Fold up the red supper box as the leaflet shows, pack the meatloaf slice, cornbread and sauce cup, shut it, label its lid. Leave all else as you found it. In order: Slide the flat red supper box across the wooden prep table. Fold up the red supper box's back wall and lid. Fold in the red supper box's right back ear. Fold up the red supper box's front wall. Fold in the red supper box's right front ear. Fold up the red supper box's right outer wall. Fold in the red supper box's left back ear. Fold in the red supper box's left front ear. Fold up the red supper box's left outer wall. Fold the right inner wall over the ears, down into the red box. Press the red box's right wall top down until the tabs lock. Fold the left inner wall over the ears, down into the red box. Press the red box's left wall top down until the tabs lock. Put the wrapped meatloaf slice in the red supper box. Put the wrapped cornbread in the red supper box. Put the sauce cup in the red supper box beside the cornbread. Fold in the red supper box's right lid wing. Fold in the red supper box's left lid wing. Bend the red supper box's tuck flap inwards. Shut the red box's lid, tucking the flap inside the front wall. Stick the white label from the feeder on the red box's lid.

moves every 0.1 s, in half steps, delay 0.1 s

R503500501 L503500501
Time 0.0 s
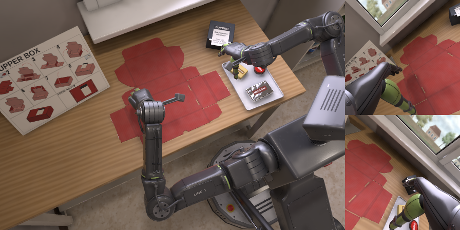C568 R560734399501600500457500590096t515488623i521606624m504606625r487607622l472604602e638693412 L481733353500600501543501410096t515512623i521394624m504394625r487393622l472396602e493727268

R503498501 L503496501
R503490501e500490500 L503490501e500490500
R503480501e500480500 L502480499e498482501
R500470500e500470500 L503470501e499472503
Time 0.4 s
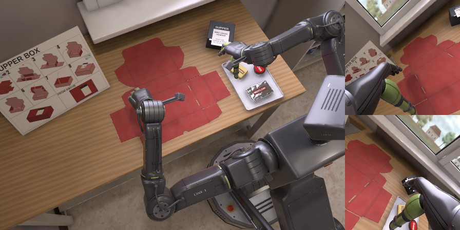C568 R560731399501600500457500590096t515488623i521606624m504606625r487607622l472604602e638691412 L481730353500600501543501410096t515512623i521394624m504394625r487393622l472396602e493725268

R500462500e500464500 L503462501e500460500
R503454501e500458500 L501452502e501446494
R503450501e502454499 L501450502e503440493
R503456501e502456499 L503454501e501452497
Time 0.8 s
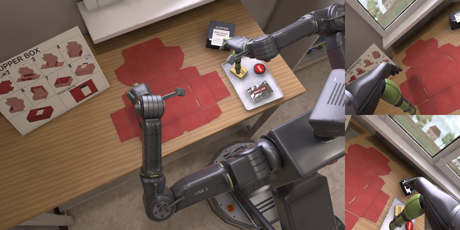C568 R560721399501600500457500590096t515488623i521606624m504606625r487607622l472604602e638682412 L481720353500600501543500410096t515512623i521394624m504394625r487393622l472396602e493713267

R502462499e500460500 L503460501e500464500
R503458501e500458500 L503458501e500458500
R503456501e500458500 L503456501e502454499
R503460501e500460500 L503460501e500462500
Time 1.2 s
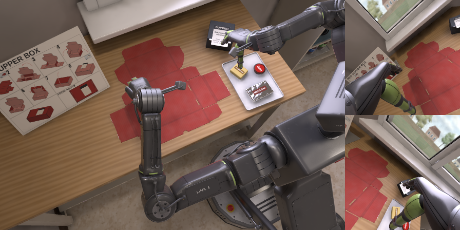C568 R560712399501600500457500590096t515488623i521606624m504606625r487607622l472604602e638672412 L481711353501600501543500410096t515512623i521394624m504394625r487393622l472396602e494704267

R503462501e500460500 L502458499e500462500
R502462499e500460500 L502460499e500462500
R503462501e500462500 L503462501e498464501
R503460501e500462500 L503460501e500460500
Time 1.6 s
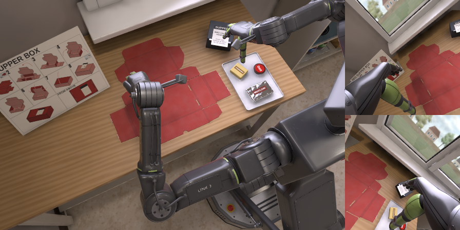C568 R560703399501600500457500590096t515488623i521606624m504606625r487607622l472604602e638664412 L481703353501600501543500410096t515512623i521394624m504394625r487393622l472396602e493695267

R503462501e500462500 L503458501e500460500
R503464498e500462500 L503464501e498466501
R502462499e500462500 L503462501e500462500
R503462501e500462500 L503462501e500462500
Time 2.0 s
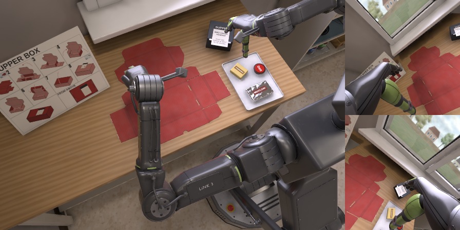C568 R560695399501600500457500590096t515488623i521606624m504606625r487607622l472604602e638655412 L481694353501600501543500410096t515512623i521394624m504394625r487393622l472396602e493687267

R503462501e501462502 L502460499e500462500
R503462501e501462502 L503462501e500464500
R503462501e500460500 L503462501e500462500
R503460501e500460500 L503458501e500460500
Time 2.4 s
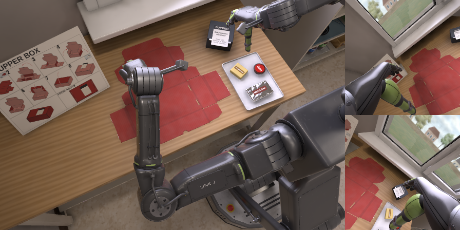C568 R560686400501600500457500590096t515488623i521606624m504606625r487607622l472604602e638647412 L481685353500600501543500410096t515512623i521394624m504394625r487393622l472396602e493678267

R504460500e500460500 L504460500e500462500
R503460498e500460500 L504460500e500462500
R502466499e500462500 L503466498e499470503
R503474501e499468503 L502472499e497484507
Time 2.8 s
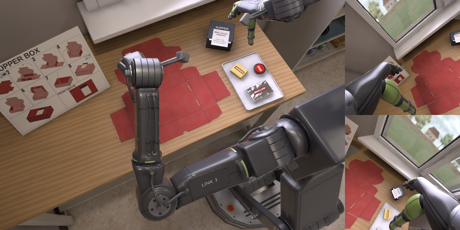C568 R560678399501600500457500590096t515488623i521606624m504606625r487607622l472604602e638638412 L481677353500600501544500410096t515512623i521394624m504394625r487393622l472396602e493670267

R503484501e499480503 L503484501e497494507
L503492501e499496503
hold
hold
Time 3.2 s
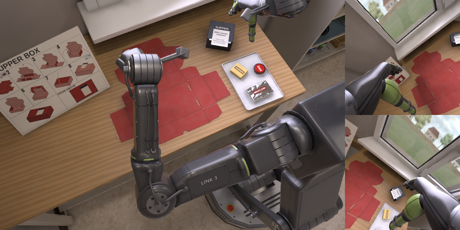C568 R560676400501600500457500590096t515488623i521606624m504606625r487607622l472604602e638635412 L481675353501600501543500410096t515512623i521394624m504394625r487393622l472396602e493670268

hold
B498504500
B495510500
B492518500
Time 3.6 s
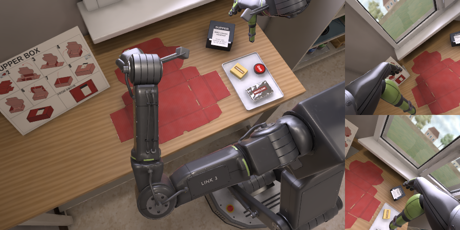C568 R559676399501600500457500590096t515488623i521606624m504606625r487607622l472604602e637635411 L480675352500600500543500410096t515512623i521394624m504394625r487393622l472396602e492669266

B489525499
B486532499
R500498496 B483537499
B480542499
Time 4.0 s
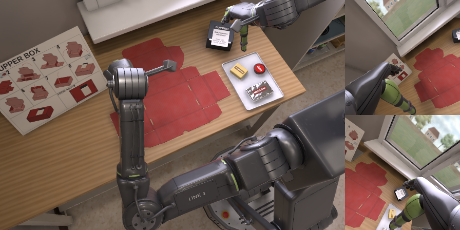C568 R549676387501600500457500590096t515488623i521606624m504606625r487607622l472604602e628635399 L470675341500600501543500410096t515512623i521394624m504394625r487393622l472396602e482669256

B478547499
B477551499
B476553499
B475554499
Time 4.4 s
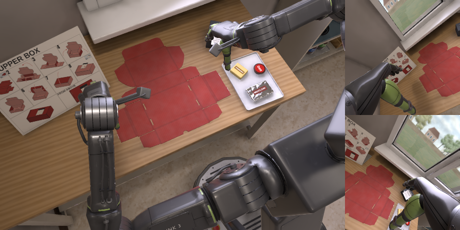C568 R534676368501600500457500591096t515488623i521606624m504606625r487607622l472604602e613635381 L455675322500600501543500410096t515512623i521394624m504394625r487393622l472396602e467669237

B475556499
B475556499
B475555499
B476553499
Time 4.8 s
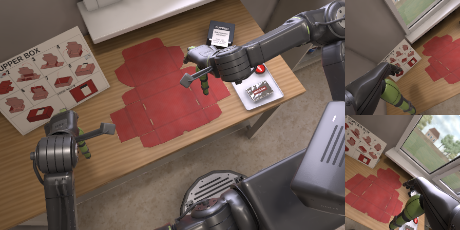C568 R517676348501600500458500591096t515488623i521606624m504606625r487607622l472604602e596635360 L437675302501600501543500410096t515512623i521394624m504394625r487393622l472396602e449669217

B477550499
B479545499
B481541499
B484535499
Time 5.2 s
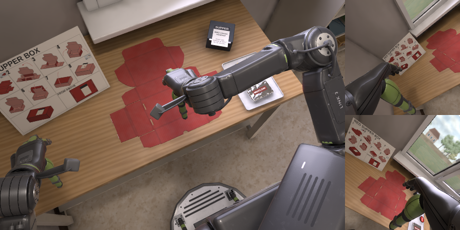C568 R503676331501600500458500591096t515488623i521606624m504606625r487607622l472604602e582635343 L423675285501600501542501409096t515512623i521394624m504394625r487393622l472396602e435669201

B487529500
B490522500
B493515500
B496508499
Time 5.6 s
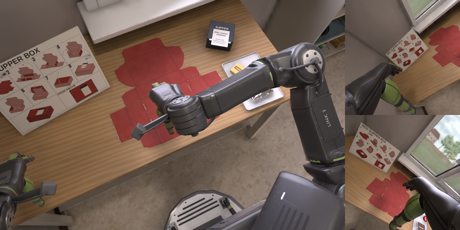C568 R495676322501600500458500591096t515488623i521606624m504606625r487607622l472604602e575635335 L416675276501600501542501409096t515512623i521394624m504394625r487393622l472396602e427669192

hold
hold
hold
hold
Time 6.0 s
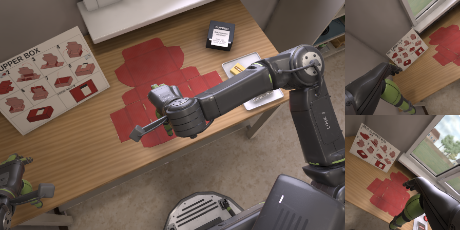C568 R496676322501600500458500591096t515488623i521606624m504606625r487607622l472604602e574635334 L416675277500600501542500409096t515512623i521394624m504394625r487393622l472396602e427669192

hold
hold
hold
hold
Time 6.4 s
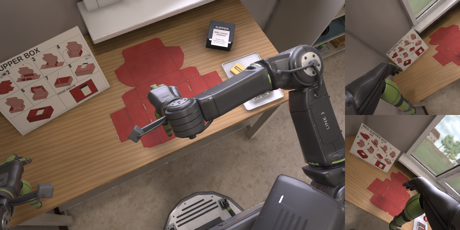C568 R495676322501600500458500591096t515488623i521606624m504606625r487607622l472604602e574635334 L416675277501600501542500409096t515512623i521394624m504394625r487393622l472396602e427669192

E491500
E467502
E435504
E407506
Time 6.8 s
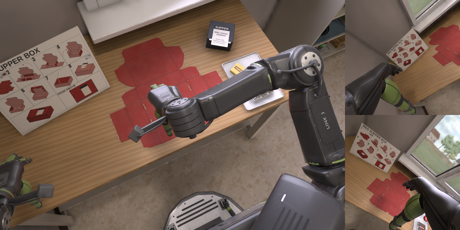C568 R495676322501600500458500591096t515488623i521606624m504606625r487607622l472604602e574635334 L416675277501600501542500409096t515512623i521394624m504394625r487393622l472396602e427669192

E397506
E408505
E438503
hold
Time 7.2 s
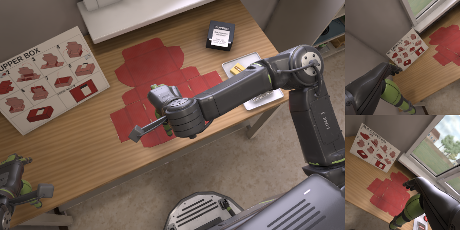C568 R495676322501600500458500591096t515488623i521606624m504606625r487607622l472604602e574635334 L416675277501600501542500409096t515512623i521394624m504394625r487393622l472396602e427669192

hold
hold
hold
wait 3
R503502499497500501500
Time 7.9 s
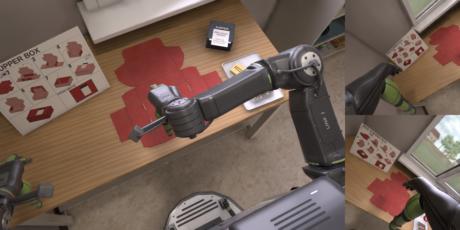C568 R495676322501600500458500591096t515488623i521606624m504606625r487607622l472604602e574635334 L416675277501600501542500409096t515512623i521394624m504394625r487393622l472396602e427669192

R499506497494502504500
R494512493486504507500
R490520489478504510500e503516508
R484526486468508512500e506522511
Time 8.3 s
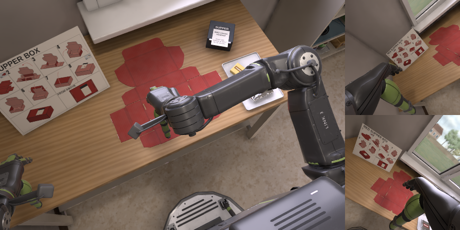C568 R493679320496599490460508591096t515488623i521606624m504606625r487607622l472604602e574638335 L416675277501600501542500409096t515512623i521394624m504394625r487393622l472396602e427669192

R481530484460512515500e507530514
R476530480451516519500e509538518
R471530478443520522500e513544519
R466526478434526524500e515552520
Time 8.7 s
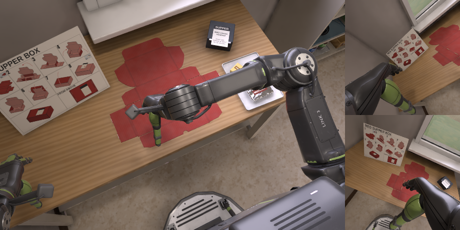C568 R487685315480588457468536588096t515488623i521606624m504606625r487607622l472604602e576646339 L416675277501600501542500409096t515512623i521394624m504394625r487393622l472396602e427669192

R463522480426532525500e519558520
R459512490419538526500e522564519
R456506504411546525500e521568516
R457500522405554524500e526578514
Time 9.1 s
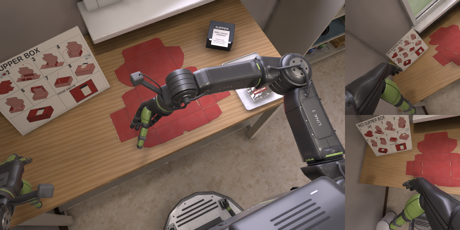C568 R476686311449543425479578559096t515488623i521606624m504606625r487607622l472604602e580659343 L416675277501600501542500409096t515512623i521394624m504394625r487393622l472396602e427669192

R458500547399560522500e533580511
R463504575394566519500e535582505
R474516609389574517500e535586501
R489534638387580516500e542586495
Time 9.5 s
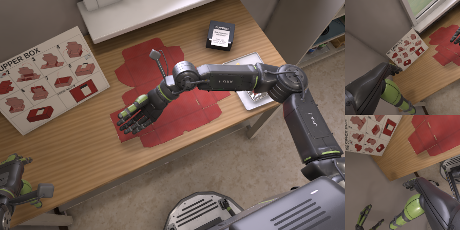C568 R465685328414481453481598495096t515488623i521606624m504606625r487607622l472604602e587677344 L416675277501600501542500409096t515512623i521394624m504394625r487393622l472396602e427669192

R510564663386584513500e544584490
R539596681384588512500e548588483
R569626689384592512500e548582478
R595638681387594516500e545572475
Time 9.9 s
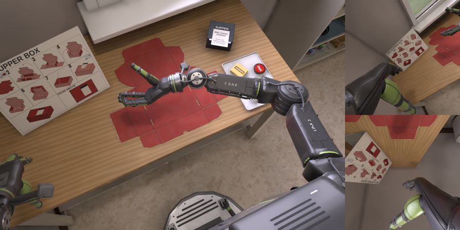C568 R472704370414469541449563442096t515488623i521606624m504606625r487607622l472604602e597695341 L416675277501600501542500409096t515512623i521394624m504394625r487393622l472396602e427669192

R609624668390596524500
R604578646392594538500
R582520618402584549500e499524488
R557482591409572557500
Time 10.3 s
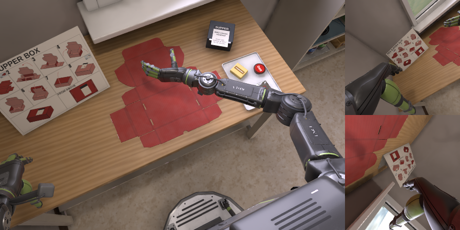C568 R496723407472520594404493473096t515488623i521606624m504606625r487607622l472604602e601705337 L416675277500600501542500409096t515512623i521394624m504394625r487393622l472396602e427669192

R539468562415560560500
R529466542417552560500
R525478527419546555500
R527496517422542545500e477500498
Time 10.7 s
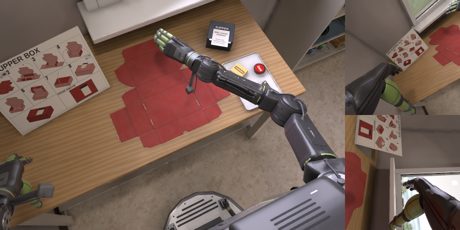C568 R502720415487563576414455522096t515488623i521606624m504606625r487607622l472604602e596704337 L416675277500600501542500409096t515512623i521394624m504394625r487393622l472396602e427669192

R540520514425540533500e482504496
R561554511429538520500e491506496
R588584510435534503500e502506496
R606606505439528489500e509508495
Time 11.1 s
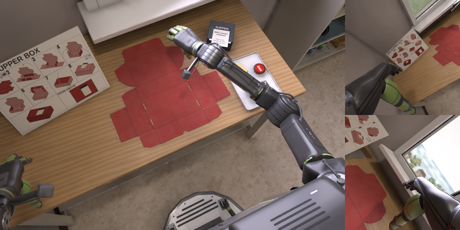C568 R519735417494595530435473571096t515488623i521606624m504606625r487607622l472604602e594705336 L416675277501600501542500409096t515512623i521394624m504394625r487393622l472396602e427670192

R611610494446520484500e512510497
R602596484455514483500e515512496
R589578480461510484500e512506497
R570562477467506489500e508504497
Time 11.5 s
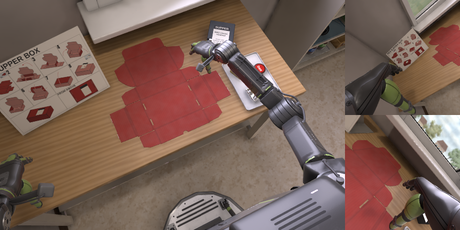C568 R538754413506600500441504581096t515488623i521606624m504606625r487607622l472604602e597707335 L416675277500600501542500409096t515512623i521394624m504394625r487393622l472396602e427669192

R551544480477502493500e506506496
R537530482483502494500
R521516488490502498500
R509504495496500498500
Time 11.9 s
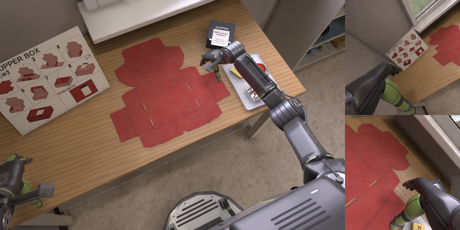C568 R547761409510599486443517581096t515488623i521606624m504606625r487607622l472604602e599708334 L416675277500600501542500409096t515512623i521394624m504394625r487393622l472396602e427669192

hold
hold
hold
L501500498
L497504501501498498500
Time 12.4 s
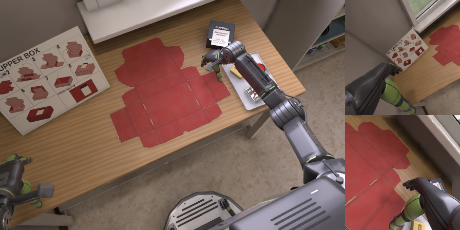C568 R547761409510598486443518580096t515488623i521606624m504606625r487607622l472604602e598708335 L416675277500600501542500409096t515512623i521394624m504394625r487393622l472396602e427669192

L488512508504496495500
L476522513505494494500e497532512
L465534519507494490500e496544518
L459546527510492487500e497552525
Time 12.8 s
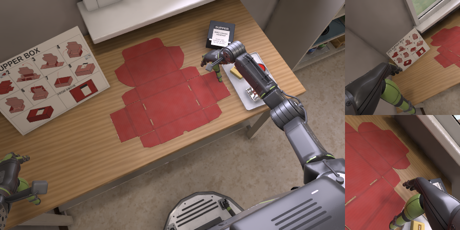C568 R547761409510598486443518580096t515488623i521606624m504606625r487607622l472604602e598708335 L411679280506600505546501411096t515512623i521394624m504394625r487393622l472396602e426675194

L454562536509490486500e498564537
L455574545507488485500e500566547
L460592558508490484500e505574555
L470606570505492485500e510574564
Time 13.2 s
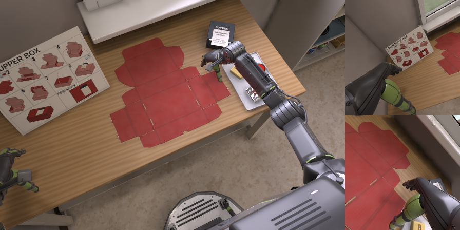C568 R547761409510598486443518580096t515488623i521606624m504606625r487607622l472604602e598708335 L401696291518598511553500415096t515512623i521394624m504394625r487393622l472396602e426690204

L484620581500492485500e514572575
L501628593497496488500e520568584
R503500499 L521628602493502492500e528562592
L543626611491506496500e535556600
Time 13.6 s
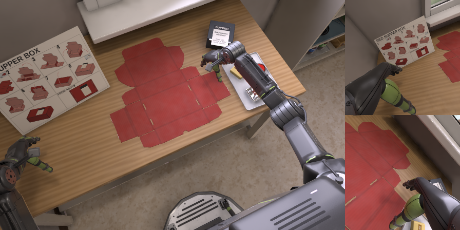C568 R547761409510598486443518580096t515488623i521606624m504606625r487607622l472604602e599708335 L401723311528595509554492416096t515512623i521394624m504394625r487393622l472396602e431704223

L562618613489508499500e541546601
L576608612488512503500e546536601
L588594609488516508500e550526601
L594578601490520513500
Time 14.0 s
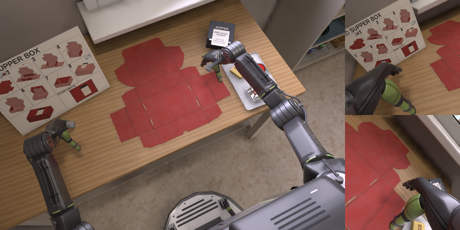C568 R547761409510598486443518580096t515488623i521606624m504606625r487607622l472604602e599708335 L416747335528596497546484413096t515512623i521394624m504394625r487393622l472396602e440712245

L597562594491522515500
L592548582492520516500
L582534569494518517500
L572524558494518517500
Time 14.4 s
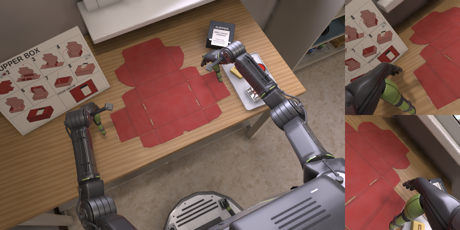C568 R547761409510598486443518580096t515488623i521606624m504606625r487607622l472604602e599708335 L436759354516598487534482408096t515512623i521394624m504394625r487393622l472396602e452713263

L560516546495516515500
L547508533497512512500
L531504519498508508500
L515502509
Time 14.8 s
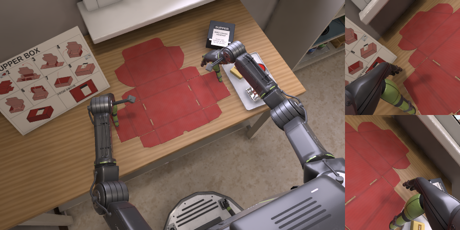C568 R547761409510598486443518580096t515488623i521606624m504606625r487607622l472604602e599708335 L446761361505598483527482405096t515512623i521394624m504394625r487393622l472396602e458711271

L505502503502502501500
hold
hold
hold
hold
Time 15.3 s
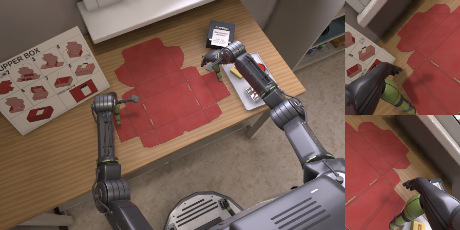C568 R547761409510598486443518580096t515488623i521606624m504606625r487607622l472604602e599708335 L446761362505598483526483405096t515512623i521394624m504394625r487393622l472396602e459711271

hold
L502498496
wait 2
R504532497 L507530499
R504562495 L514558502
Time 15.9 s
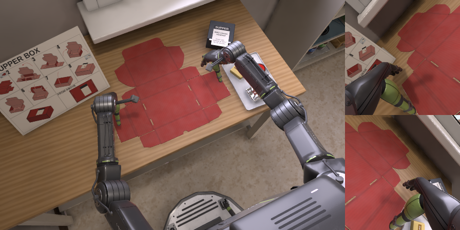C568 R547764409510598486443518580096t515488623i521606624m504606625r487607622l472604602e598709334 L447763362505599484526483405096t515512623i521394624m504394625r487393622l472396602e459712271

R503558493 L513556500
R502532492 L508532497
R500516480 L514514489
R501508470 L522506481
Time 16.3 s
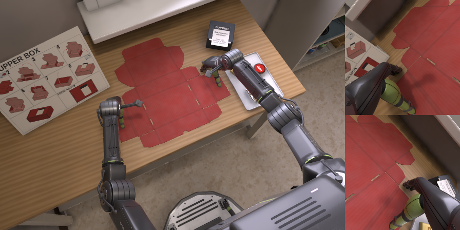C568 R547772407510599487443517581096t515488623i521606624m503608625r487607622l472604602e598712332 L450771362505599484526483405096t515512623i521394624m504393625r487393622l472396602e462715271

R501508465 L523504475
R502506461m501497501 L518504471
R504506453 L512504459m501502501
R506506445m501496501 L507504446
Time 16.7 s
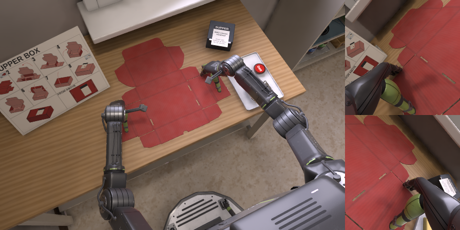C568 R547772400509599487443516581096t515488623i521606624m503609624r487607622l472604602e605717328 L453771356504599485526484405096t515512623i521394624m504392625r487393622l472396602e460720264

R506506435m501495501 L504504434m501503501
R506506426496500498500 L503504427
R507506424m501495502 L505504423m500504501
R507506424m501496502 L505504423
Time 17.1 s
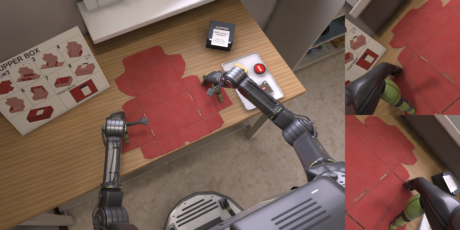C568 R548772386509599488443515581096t515488623i521606624m504607625r487607622l472604602e614723322 L454771342504599485526484405096t515512623i521394624m505392625r487393622l472396602e455726250

R506506421e539514472 L505504423m499504501
R508508422m501495501 L505504423
R506508426 L505504427
R505508432 L504504434
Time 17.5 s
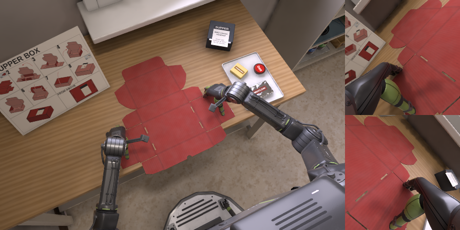C568 R549772370509599488443515581096t515488623i521606624m504606625r487607622l472604602e622726315 L455771326504599485526485405096t515512623i521394624m504393625r487393622l472396602e452728235

R505508447m501496501 L502504448
R506508463 L501504465m499503500
R503508479m501497501 L502504481
R502508490
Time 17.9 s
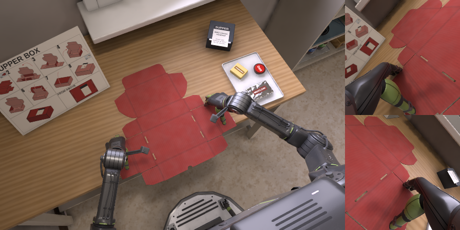C568 R549772363509599488443515581096t515488623i521606624m504606625r487607622l472604602e625728312 L456771319504599485526484405096t515512623i521394624m504394625r487393622l472396602e450728228

L500504496
R503508493496500498500
L500504496m500503501
hold
R502506496 L499502497t500496501i500505501m500507500r500505500l500503502
